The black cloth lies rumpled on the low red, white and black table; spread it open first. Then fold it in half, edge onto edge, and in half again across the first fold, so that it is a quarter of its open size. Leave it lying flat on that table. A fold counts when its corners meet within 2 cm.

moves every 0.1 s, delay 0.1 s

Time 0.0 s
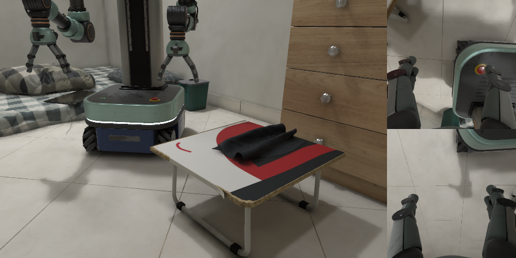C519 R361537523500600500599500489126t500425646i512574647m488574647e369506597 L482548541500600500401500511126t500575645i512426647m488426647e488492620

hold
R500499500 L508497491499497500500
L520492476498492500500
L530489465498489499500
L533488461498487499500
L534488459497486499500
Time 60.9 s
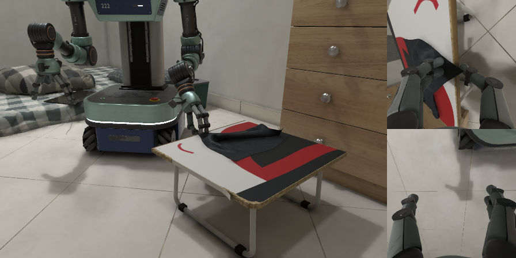C519 R361564523500600500599500489126t500425646i512574647m488574647e369532597 L503584484530578445460562567028t500524645i512479647m488479646e495530594

L499494501503500501500t500496500i500505500m500505500
L500494501503500502500t500496500i500505500m500505500
L500494501503500502500t500496500i500505500
L500495501503500501500t500496500i500505500m500505500
L499496501502500501500t500496500i500505500m500505500
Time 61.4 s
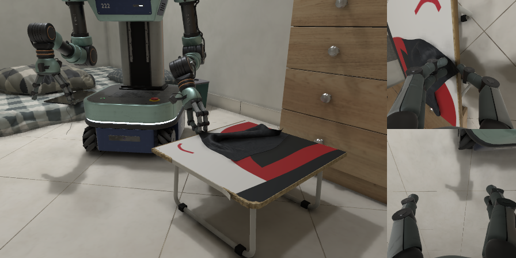C519 R361564523500600500599500489126t500425646i512574647m488574647e369532597 L503582484528582450459558571015t500517645i512486647m488485646e497530592

L500496501501500501500t500496501i500505500m500505500
L500496501501500501500t500496501i500505500m500505500
L500497501502500501500t500496500i500506500m500505500
Lt500494500i500506500m500505500
L500498500t500494500i500506500m500505500
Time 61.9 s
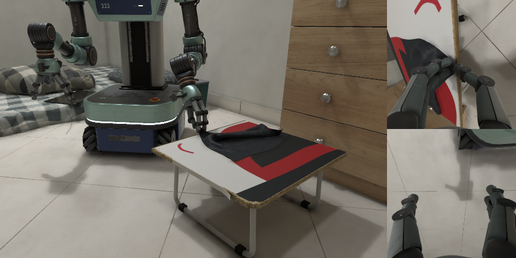C519 R361564523500600500599500489126t500425646i512574647m488574647e369532597 L503580485527584452458555572001t500511646i512493647m488492647e499530591

Lt500495500i500506500m500505500
Lt500495500i500505500m500505500
Lt500494499m500505500
Lt500493499
Lt500489495i500510495m500508496
Lt500480489i500518491m500516492
Lt500472482i500524486m500522487
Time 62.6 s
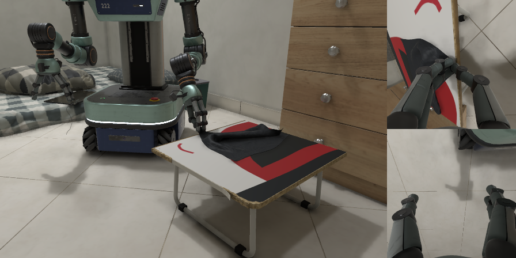C519 R361564523500600500599500489126t500425646i512574647m488574647e369532597 L503580485527584452458555572000t500507647i512496648m488497647e499530591

Lt500473483m500521488
Li500519489
Lt500478486m500520489
Li500511493
hold
L500497499
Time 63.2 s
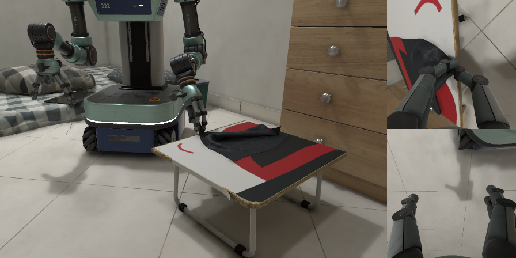C519 R361564523500600500599500489126t500425646i512574647m488574647e369532597 L502580485527584452458555572000t500502645i512507643m488498647e499530591

L502488496502500501500
L504479492503500503500
L506476489504500503500
L506476487504500503500
L506477485505500503500
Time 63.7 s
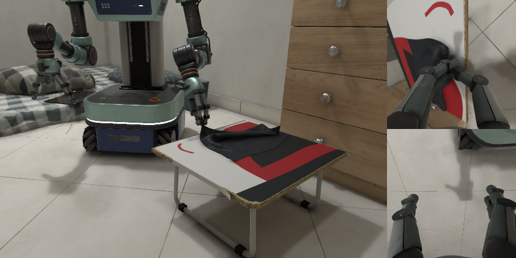C519 R361564523500600500599500489126t500425646i512574647m488574647e369532597 L504571480523587457456549575000t500502645i512507643m488498647e506530583

L507479485505500503500
L508481483505500503500
L508482484504500502500
L504489490
L501496497
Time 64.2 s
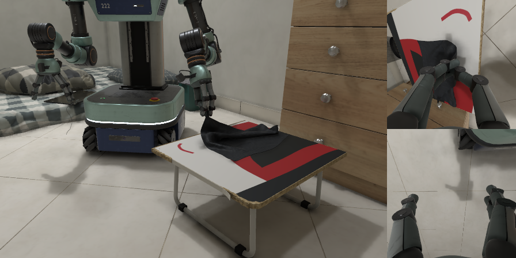C519 R361564523500600500599500489126t500425646i512574647m488574647e369532597 L508563473520591463454542578000t500502644i512507643m488498647e513528571

L500499500
hold
hold
hold
hold
L504495489502500502500
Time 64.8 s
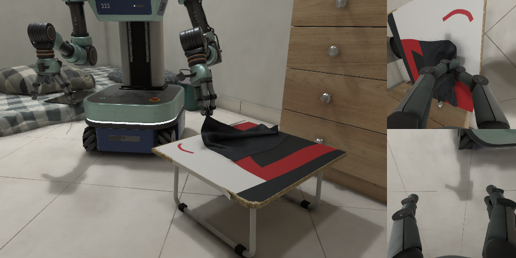C519 R361564523500600500599500489126t500425646i512574647m488574647e369532597 L508562473520591463454542578000t500502644i512507643m488498647e513528569

L509491478504500503500
L511491473505500504500
L511493473505501504500
L511495473506501503500
L511498473505500503500
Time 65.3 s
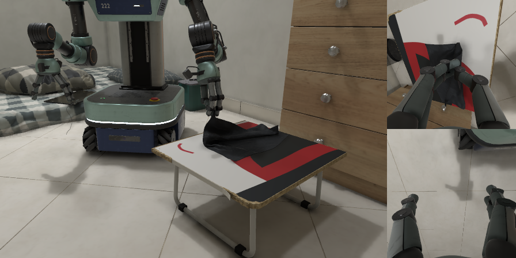C519 R361564523500600500599500489126t500425646i512574647m488574647e369532597 L513559460514595472452531582000t500502644i512507643m488498647e517523552

L511502473505500504500
L511505474505500504500
L510509475505500503500
L510512476505500503500
L509514478505500503500
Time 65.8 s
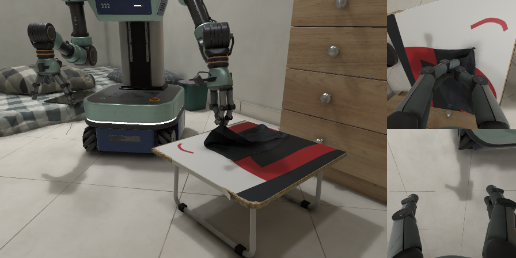C519 R361564523500600500599500489126t500425646i512574647m488574647e369532598 L519564446507598482450520584000t500502644i512507643m488498647e514517535

L508516480504500503500
L507518483504500503500
L507518487503500502500
L505519489502500502500
L504520491501500501500
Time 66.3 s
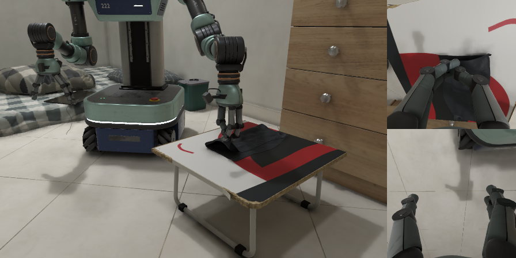C519 R361564523500600500599500489126t500425646i512574647m488574647e369532598 L522574437502599489449511585000t500502644i512507643m488498647e510509522

L504519493501500501500
L504518494
L502510497
L500503499500500500500
hold
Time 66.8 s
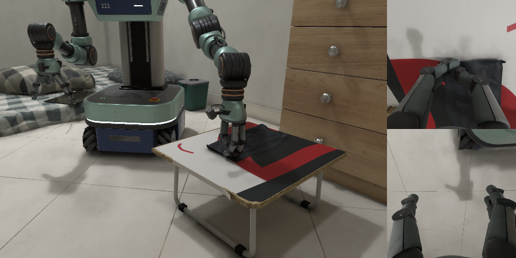C519 R361564523500600500599500489126t500425646i512574647m488574647e369532598 L524581435501600490449509586000t500502644i512507643m488498647e508503516

hold
hold
L500499501t500480487i500510494m500518490
Lt500492494i500498499m500507495
Lt500509500i500483503m500492499
Lt500517501i500477503m500487499
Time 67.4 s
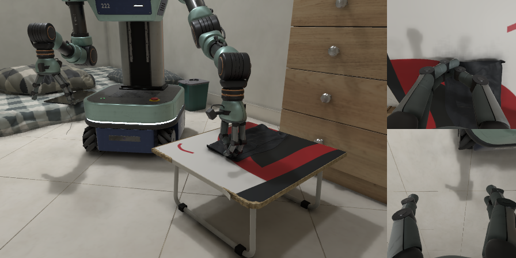C519 R361564523500600500599500489126t500425646i512574647m488574647e369532598 L523581435501600490449509586000t500502643i512504643m488497646e508503516

Lt500520503m500483501
Lt500522504i500482505m500483501
Lt500510502i500489503m500492501
Lt500501500i500495501m500498500
Lt500501500i500499500m500499500
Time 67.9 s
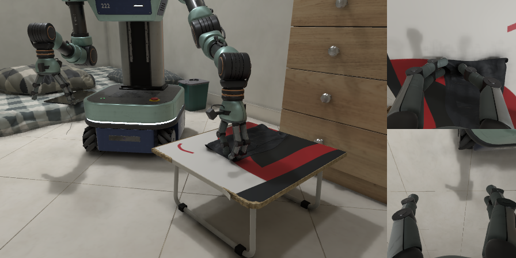C519 R361564523500600500599500489126t500425646i512574647m488574647e369532598 L524581435501600490449509586023t500521645i512484646m488480646e508503516

Lt500497499i500503499m500502500
Lt500493498i500506498m500504499
Lt500490497i500508498m500507498
hold
Lt500497499m500503499
Lt500506503i500492502m500497502
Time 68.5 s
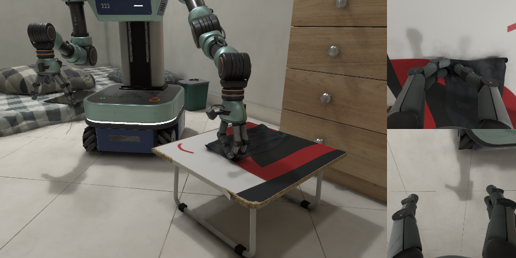C519 R361564523500600500599500489126t500425646i512574647m488574647e369532598 L524581435501600490449509586007t500512643i512491644m488486645e508503516

L500498501t500507503m500496502
hold
hold
hold
hold
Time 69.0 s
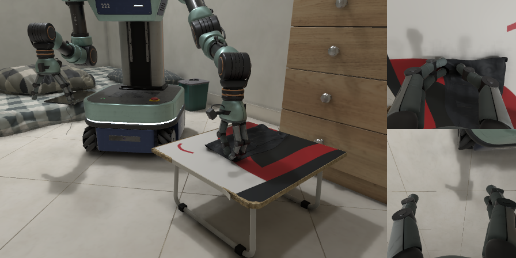C519 R361564523500600500599500489126t500425646i512574647m488574647e369532598 L524581435501600490449509586019t500519645i512483646m488482646e508504516

L502497495496500498500
L504496490493500497500
L506497488493500497500
L506498487495500498500
L505497488497500499500
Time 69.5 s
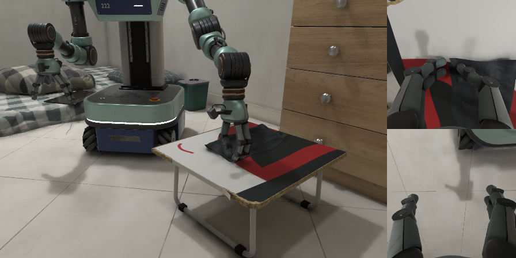C519 R361564523500600500599500489126t500425646i512574647m488574647e369532598 L526581430504598482450518584019t500519645i512483646m488482646e508503516

L503492490
L502482494
L502475497
L501480500
hold
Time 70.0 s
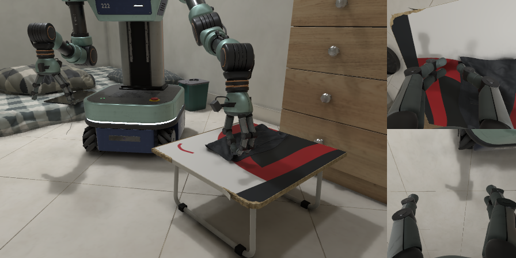C519 R361564523500600500599500489126t500425646i512574647m488574647e369532598 L527573427505598480450519584019t500519645i512483646m488482646e509501515

hold
hold
L501496505500493501500t500504500i500495500m500496500
L503494511500485502500t500508500i500491500m500492500
L505493515500481502500i500492500m500492500
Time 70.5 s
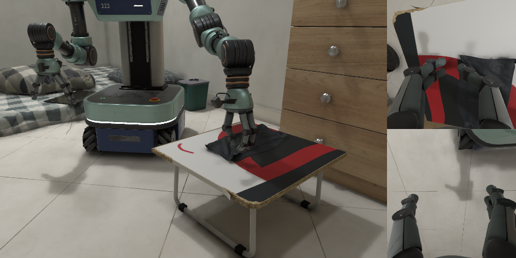C519 R361564523500600500599500489126t500425646i512574647m488574647e369532598 L528572429505598481441518579026t500522646i512479646m488479646e510504517

L505493515500481502500t500505500
L505493514500481503500
L505494514500481503500
L504494514500481502500
L505493514500481502500
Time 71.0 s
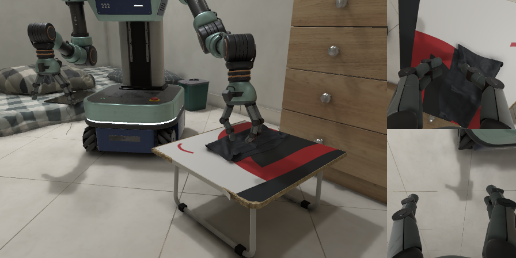C519 R361564523500600500599500489126t500425646i512574647m488574647e369532598 L530569436507598483417515553036t500527646i512474647m488474646e514509525

L505493514500481502500
L505493514500481502500
L504493514500481503500
L505493514500481503500
L505494514501481502500
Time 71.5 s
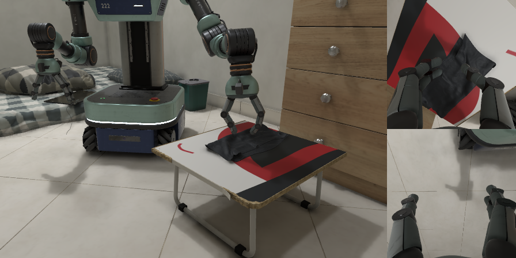C519 R361564523500600500599500489126t500425646i512574647m488574647e369532598 L533566444508599486403511521036t500527646i512474647m488474646e519511531

L505493514500481502500
L504493514500481502500
L504493514500481503500
L505493514500481503500
L505493514500481502500
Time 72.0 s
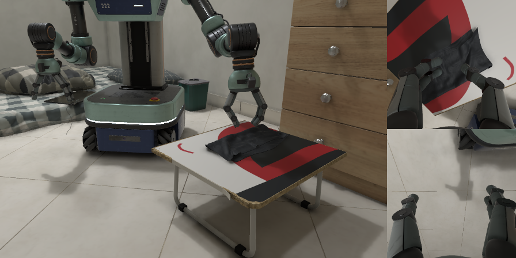C519 R361564523500600500599500489126t500425646i512574647m488574647e369532598 L536563451508599489401507486036t500527646i512474647m488474646e525512536

L505493513500481502500
L504493514500481502500
L505493514501481502500
L505493514501482503500
L505493514500481503500
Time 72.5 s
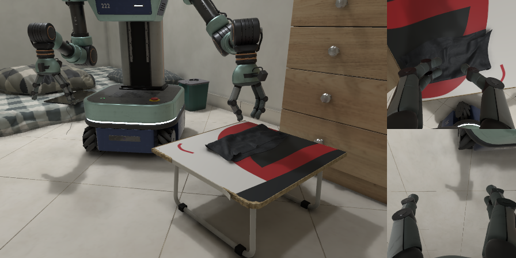C519 R361564523500600500599500489126t500425646i512574647m488574647e369532598 L538560458508599493412503453036t500527646i512474647m488474646e530511541

L505493514500481502500
L505493514500481502500
L504494513500482502500
L502496508500489502500
hold
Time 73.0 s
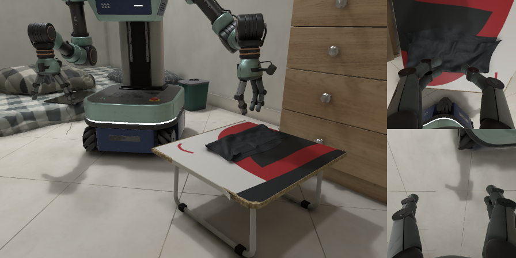C519 R361564523500600500599500489126t500425646i512574647m488574647e369532598 L540557465506600494430500429036t500527646i512474647m488474646e537508547

L500498501
hold
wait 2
L511506501501495500500t500509500i500492500m500492500
L522514502502490501500t500517500i500483500m500483500
L527517503502488501500t500517500i500483500m500483500
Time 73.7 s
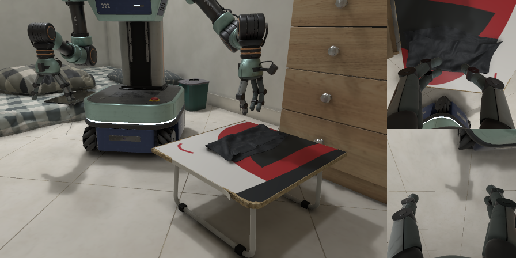C519 R361564523500600500599500489126t500425646i512574647m488574647e369532597 L543559465505600496433501425044t500531646i512470647m488470647e538507546

L527516504502488501500
L527517503502488501500
L527518503502489501500
L522518503502491501500
L517517502501492500500
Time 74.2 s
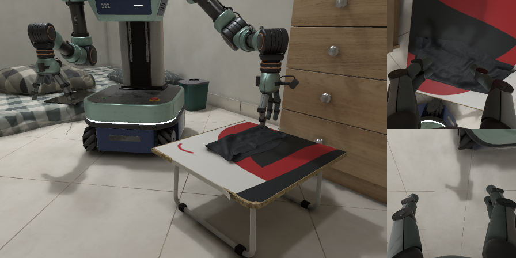C519 R361564523500600500599500489126t500425646i512574647m488574647e369532598 L558569467503600501451503413072t500545646i512456647m488456647e538505543

L509518501
L503516500
L500510500
L500503501500500500500
hold
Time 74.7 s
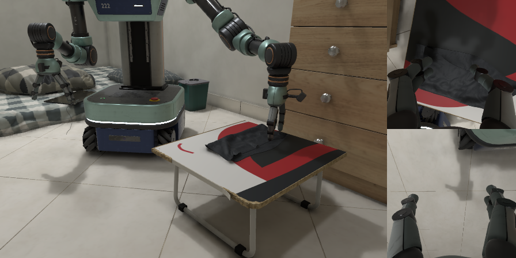C519 R361564523500600500599500489126t500425646i512574647m488574647e369532598 L561577467503600502455503411072t500545646i512456647m488456647e535506540

hold
L499506500
L499513500
L499513500
L500508500
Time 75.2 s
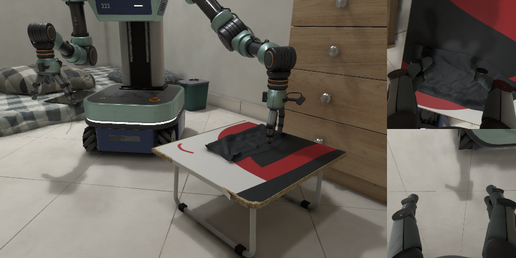C519 R361564523500600500599500489126t500425646i512574647m488574647e369532598 L561581467502600503455503411072t500545646i512456647m488456647e534507539

L500504501
L500502501
hold
Lt500501500
Li500490500m500490500
Li500488500m500488500
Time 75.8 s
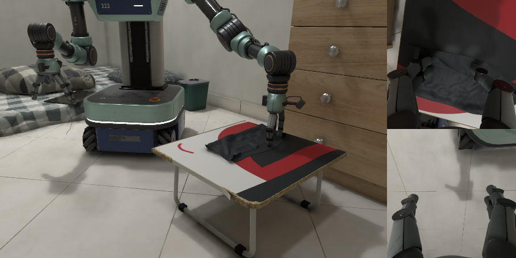C519 R361564523500600500599500489126t500425646i512574647m488574647e369532598 L561582467502600502455502411073t500545645i512454647m488454647e534507539

Li500489500m500489500
Li500493500m500493500
hold
hold
hold
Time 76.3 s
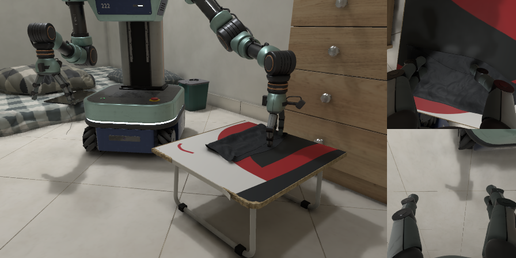C519 R361564523500600500599500489126t500425646i512574647m488574647e369532597 L561582467502600501455502411085t500545645i512443647m488443647e534507539

hold
hold
hold
Li500493500m500493500
hold
Li500493500m500493500
Li500495500m500495500
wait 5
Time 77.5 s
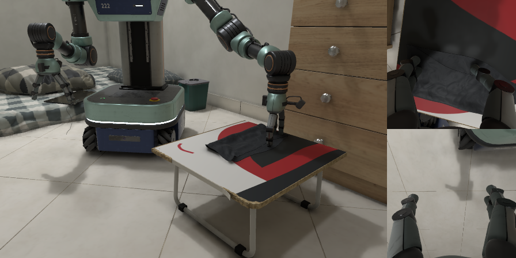C519 R361564523500600500599500489126t500425646i512574647m488574647e369532597 L561582467502600501455502411096t500546645i512433647m488433647e534507539

L500501502500500500500
L500501502499500500500
hold
hold
L501501503t500513501i500505500m500505500
L502501505t500523499i500506499m500506499
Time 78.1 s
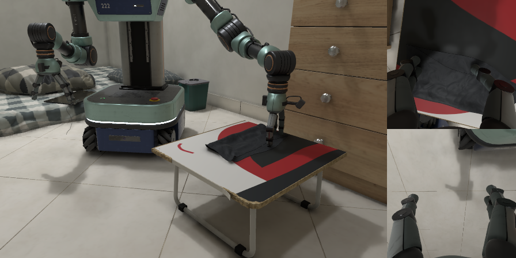C519 R361564523500600500599500489126t500425646i512574647m488574647e369532597 L561582467502600500455501411096t500546645i512433647m488433647e534507540

L502501505t500525498i500506499m500506499
L501501504t500520497m500502499
L501501504t500513498
L501500504t500501500m500499500
L501500505t500492501i500499500
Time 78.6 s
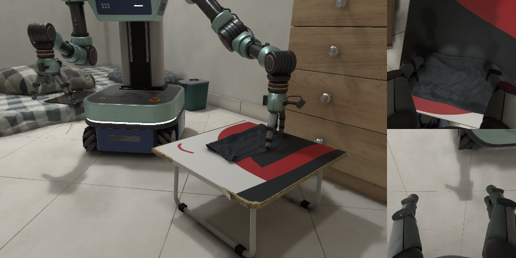C519 R361564523500600500599500489126t500425646i512574647m488574647e369532597 L562582469502600501455501411117t500575643i512440646m488440646e535507542

L502500505t500490502m500498501
L502500504t500492502i500498501m500498501
L501500504t500494501
L501500504t500495501i500498500m500499500
L501501504t500495501i500499500m500499500
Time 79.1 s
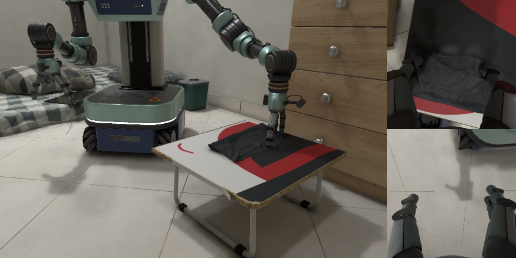C519 R361564523500600500599500489126t500425646i512574647m488574647e369532597 L563582470502600500455501411110t500565645i512438647m488437647e537507544

Li500499500
Li500499500
hold
hold
L500490502
L500481502t500498500
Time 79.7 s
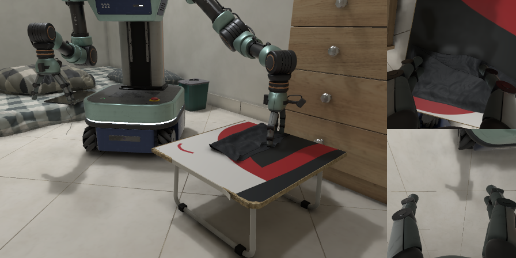C519 R361564523500600500599500489126t500425646i512574647m488574647e369532597 L563581471502600500455501411108t500562646i512437647m488437647e537507544

L500483501t500501500
Lm500501500
Lt500502500
hold
L500498500
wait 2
L500498499
hold
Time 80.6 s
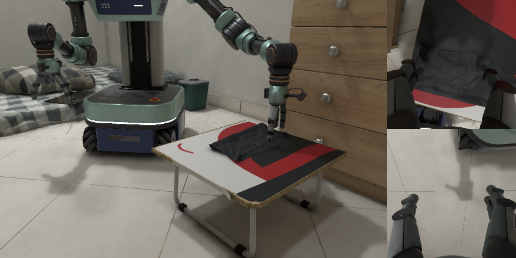C519 R361564523500600500599500489126t500425646i512574647m488574647e369532597 L563577471502600501455501411109t500563646i512437647m488438647e539506545

hold
L500499501
hold
L498492501500502500500t500492500i500508500m500508500
L493480500499505500500t500489500i500512500m500511500
L486473500498508499500t500490500i500512500m500511500
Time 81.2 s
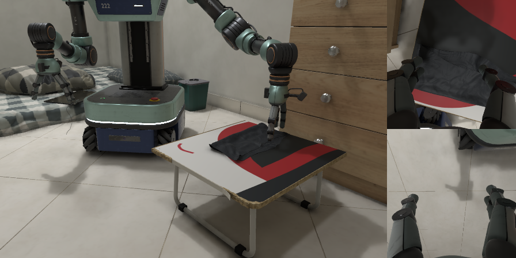C519 R361564523500600500599500489126t500425646i512574647m488574647e369532597 L563575471502600500453501412101t500559646i512441647m488441647e540505547

L479474500498510498500t500493500i500512500m500511500
L473478499499510498500i500505500m500510500
L467481498499510499500t500496500i500505500m500504500
L464483499498511499500t500494500i500505500m500504500
L465483499498511498500t500501500i500503500
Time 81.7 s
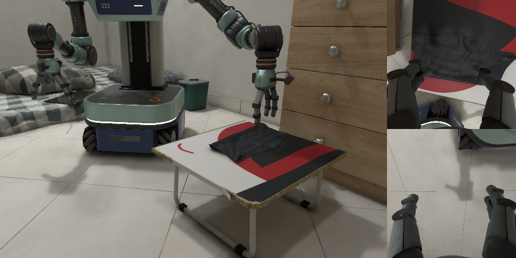C519 R361564523500600500599500489126t500425646i512574647m488574647e369532597 L549564470504600497438500421078t500550646i512453647m488455647e542506552

L474486499499508498500t500492499i500510499m500510499
L486492499t500497499i500501500m500501500
hold
hold
hold
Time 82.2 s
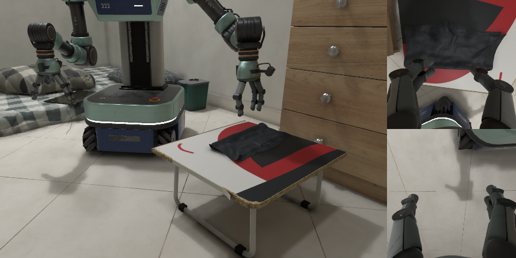C519 R361564523500600500599500489126t500425646i512574647m488574647e369532597 L540559469506600495431500427069t500544645i512458646m488458647e540508552

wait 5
L499500501
hold
hold
hold
L510506499501496501500t500508500i500491500m500491500
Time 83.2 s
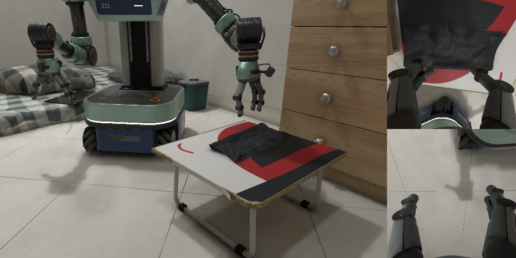C519 R361564523500600500599500489126t500425646i512574647m488574647e369532598 L540560470506600495431500427070t500545645i512457647m488457647e540508552

L521514497501492502500t500511500i500489500m500489500
L526518496501489502500
L526517497502489501500
L525517497502490501500
L524517497501490501500
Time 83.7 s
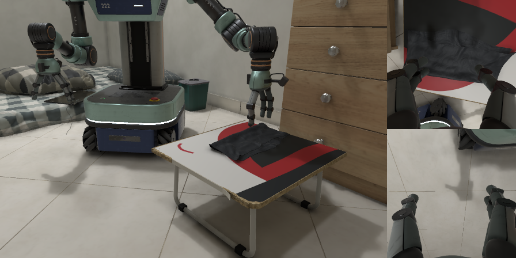C519 R361564523500600500599500489126t500425646i512574647m488574647e369532597 L552568468504600499444501417091t500555645i512447647m488447647e538507547

L521517497501491501500
L516518498501493501500
L509520499
L503520500
L500516500
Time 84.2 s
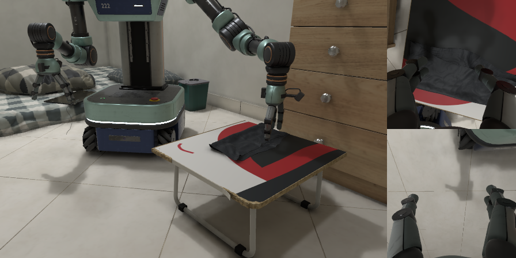C519 R361564523500600500599500489126t500425646i512574647m488574647e369532598 L560577467501600501454502411092t500555645i512446647m488447647e536506541

L500510501
L500504500
L499502500500499500500
hold
L500501501
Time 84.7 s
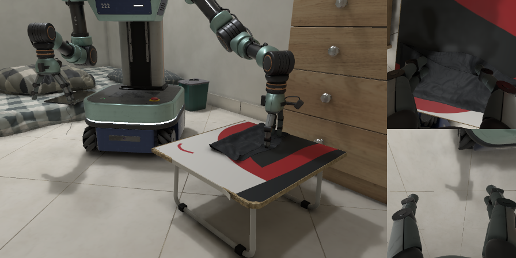C519 R361564523500600500599500489126t500425646i512574647m488574647e369532598 L560582467502600501454502411092t500555645i512446646m488446647e533507539

Li500493500m500492500
hold
Li500493500
Li500494500m500493500
Li500494500
hold
